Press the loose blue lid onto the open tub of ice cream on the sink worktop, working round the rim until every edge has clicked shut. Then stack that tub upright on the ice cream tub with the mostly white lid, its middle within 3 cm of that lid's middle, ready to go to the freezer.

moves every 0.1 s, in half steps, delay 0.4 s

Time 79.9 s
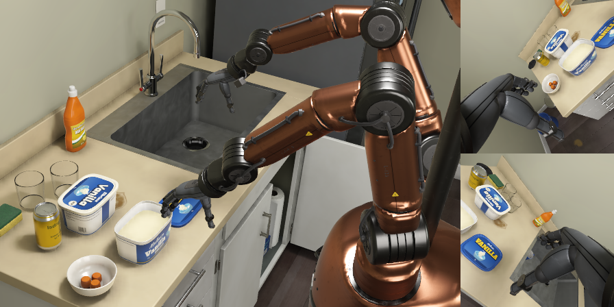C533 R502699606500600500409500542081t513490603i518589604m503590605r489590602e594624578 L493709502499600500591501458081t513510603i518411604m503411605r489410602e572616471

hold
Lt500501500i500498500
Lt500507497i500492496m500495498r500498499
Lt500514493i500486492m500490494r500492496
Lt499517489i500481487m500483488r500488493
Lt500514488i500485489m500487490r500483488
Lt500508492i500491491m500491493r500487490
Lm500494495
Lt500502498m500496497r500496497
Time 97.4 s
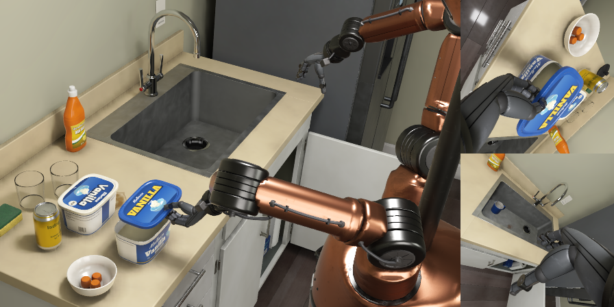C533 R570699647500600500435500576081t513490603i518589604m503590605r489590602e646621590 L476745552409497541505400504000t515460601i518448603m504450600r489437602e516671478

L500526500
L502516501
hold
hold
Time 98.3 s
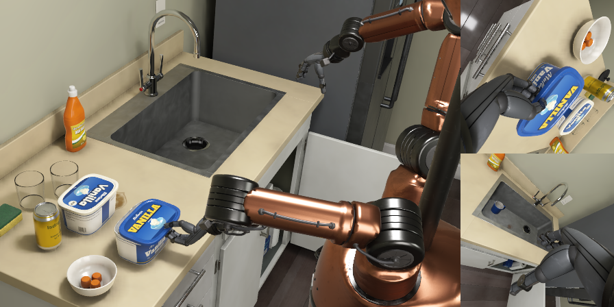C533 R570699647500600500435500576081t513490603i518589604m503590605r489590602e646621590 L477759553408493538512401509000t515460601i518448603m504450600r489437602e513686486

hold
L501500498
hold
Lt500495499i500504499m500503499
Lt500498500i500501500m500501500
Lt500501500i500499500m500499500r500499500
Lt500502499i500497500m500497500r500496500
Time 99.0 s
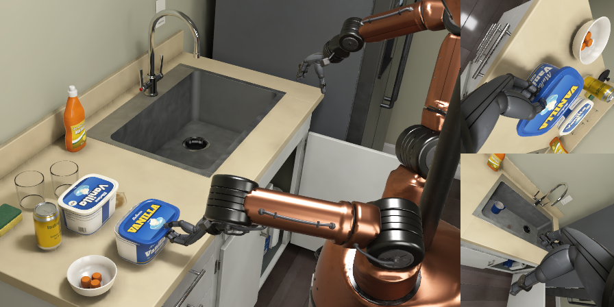C533 R570699647500600500435500576081t513490603i518589604m503590605r489590602e646621590 L476759553408493538512401509000t515460601i518448603m504450600r489437602e513686486

Lt500504499i500495500m500495500r500494500
Lt499523502i500484501m500484503r500490500
Li500488502m500486504r500495500
Lt498518502i499494501m500492503r500501500
Lt499509501m500498502r500505500
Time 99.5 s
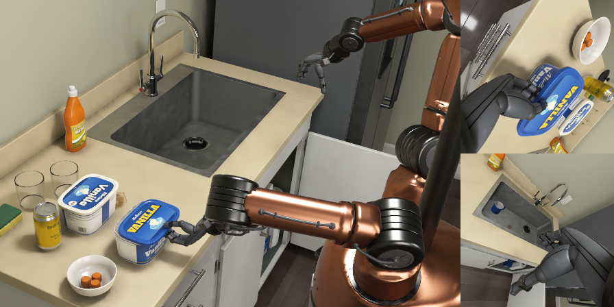C533 R570699647500600500435500576081t513490603i518589604m503590605r489590602e646621590 L476759553408493538512401509003t515463602i518446603m504448601r489435602e513686486

Li499501500
Lt500503500
Li500499500
hold
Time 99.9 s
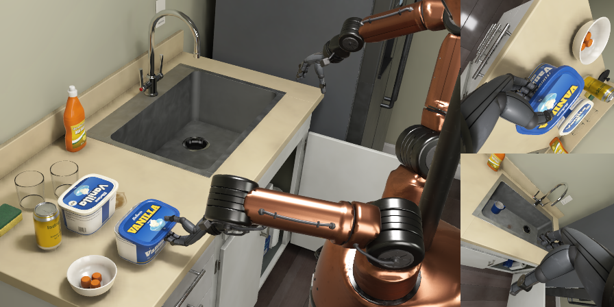C533 R570699647500600500435500576081t513490603i518589604m503590605r489590602e646621590 L476759553408493538512401509036t513483604i518433605m504434604r489429602e513686486

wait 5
L502500499
L512502493503500497500
L523504484506502493500
L531502477509502490500
L534498476510502486500
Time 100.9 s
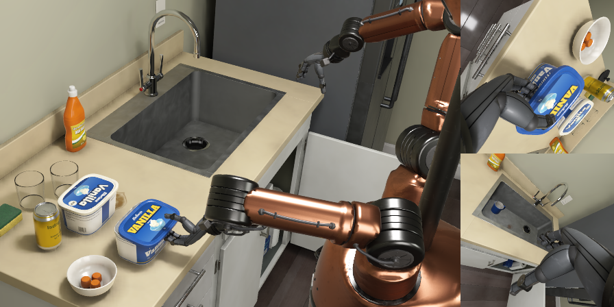C533 R570699647500600500435500576081t513490603i518589604m503590605r489590602e646621590 L476759553408493538512401509042t513488604i517433605m504434605r489433603e513686486

L529490479509502488500
L521482485506502491500
L508476492504502495500
L498474499
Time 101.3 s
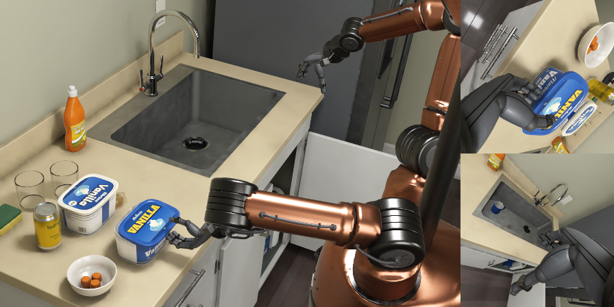C533 R570699647500600500435500576081t513490603i518589604m503590605r489590602e646621590 L482760549408497539506400504042t513488604i517433605m504434605r489433603e513684480

L488482505
L483492508
L481500509
L481502509
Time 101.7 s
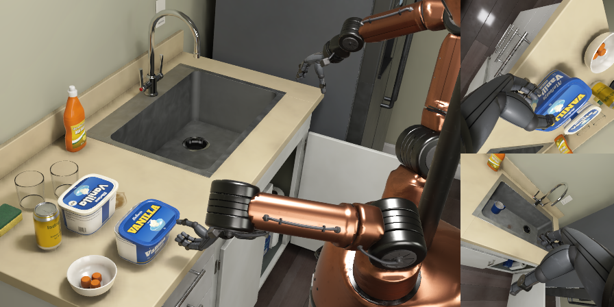C533 R570699647500600500435500576081t513490603i518589604m503590605r489590602e646621590 L485757546408500540500400500042t513488604i517433605m504434605r489433603e514681476

L479500509
L479500507
L479500507
L481502509m500499500
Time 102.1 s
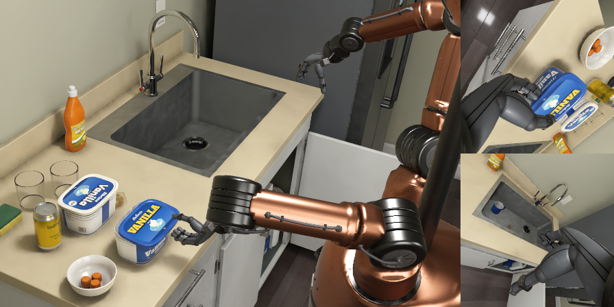C533 R570699647500600500435500576081t513490603i518589604m503590605r489590602e646621590 L481754548408500540500400500042t513488604i517433605m504434605r489433603e514679477

L481502509
L481502507
L488502505m499499500
L498500501i500499501
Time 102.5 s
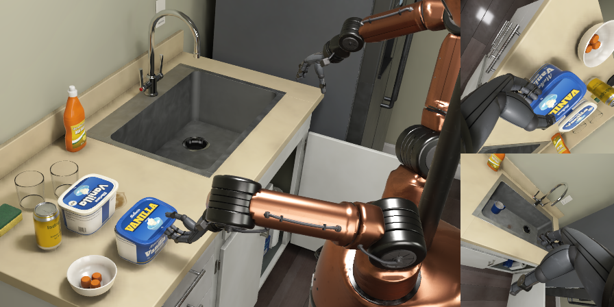C533 R570699647500600500435500576081t513490603i518589604m503590605r489590602e646621590 L477755550408500540500400500041t513488604i517434605m504434605r489433603e514679477

L512500495i500498501m499498500
L524500488m500499500
L531498486
L528498487i500501499
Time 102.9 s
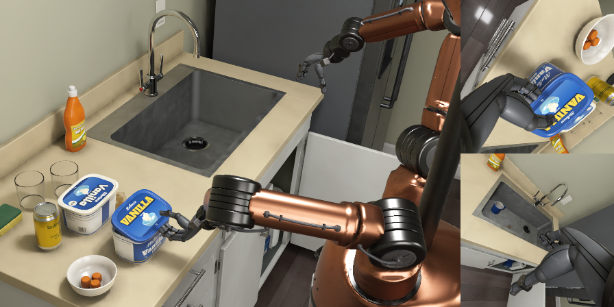C533 R570699647500600500435500576081t513490603i518589604m503590605r489590602e646621590 L474755551408500540500400500041t513488604i517435605m504435605r489433603e514680478

L516498494
hold
L500500500
hold
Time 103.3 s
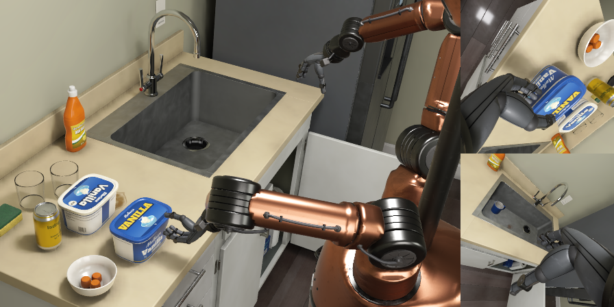C533 R570699647500600500435500576081t513490603i518589604m503590605r489590602e646621590 L478755549408500540500400500042t513488604i517433606m503433605r489433603e514680477

L501496498498502501500t500495500i500504500m500505500r500505500
L503474497488512505500
L504454495479522509500i500504500m500505500r500506500
L499450496470532512500t500496500i500504500m500505500r500506500
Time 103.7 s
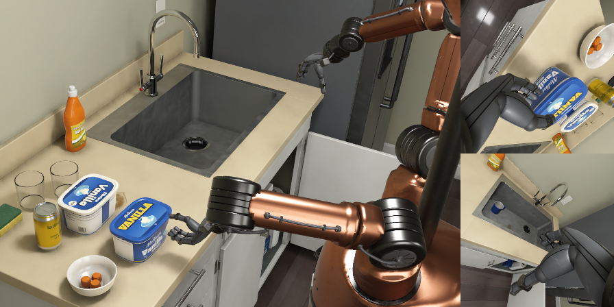C533 R570699647500600500435500576081t513490603i518589604m503590605r489590602e646621590 L480755549408500540500400500042t513488604i517434605m503433605r489433603e514680477

L492456498463540515500i500504500m500505500r500506500
L486470498458544516500t500497500m500505500r500506500
L483482502458544518500t499497500i500503500m500505500r500506500
L481488503458544518500t499497500i500503500m500505500r500506500
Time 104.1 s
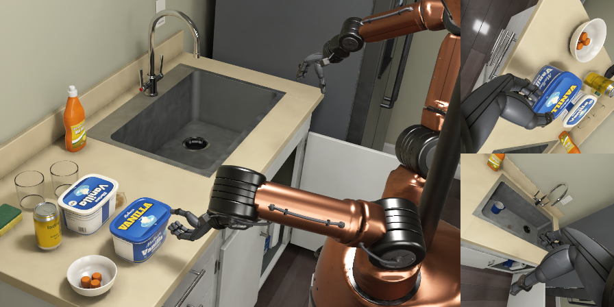C533 R570699647500600500435500576081t513490603i518589604m503590605r489590602e646621590 L481749548413501550505401511033t513483604i517438605m503438605r489439603e515673476

L479490502458544516500t500496500i500503500m500505500r500506500
L479488502458544516500t500496500i500503500m500505500r500506499
L481486503458544518500t500496500i500503500m500505500r500506499
L480488505458544518500t500496500i500503500m500505500r500506500
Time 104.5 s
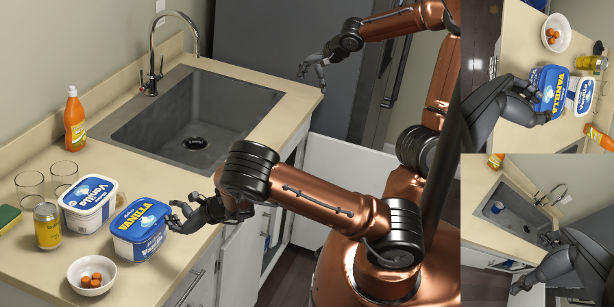C533 R570699647500600500435500576081t513490603i518589604m503590605r489590602e646621590 L478744549433511573525410536024t513480604i517442605m503445605r489446603e520660477

L480488505456544517500t500496500i500499500m500505500r500505500
L480490505458542516500t500496500m500505500
L481494507458542516500t500496500m500505500
L484498506456544515500t500496500m500504500r500501500
